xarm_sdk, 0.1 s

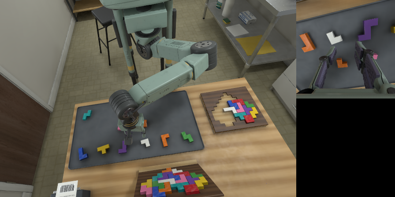R 687 -131 71, 0 0 -100, -23 -97 0, 46. Base. Camera 942 -56 704, -56 0 -83, 14 98 -10
arm.set_servo_cartesian([687.4, -130.5, 71.1, -179.8, 0.3, -13.2])
arm.set_gripper_position(322)
base.move(0.0, 0.0, 0.0)

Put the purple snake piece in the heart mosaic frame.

arm.set_servo_cartesian([694.3, -177.2, 62.1, -179.9, 0.1, -4.8])
base.move(-0.1, 0.0, 0.0)
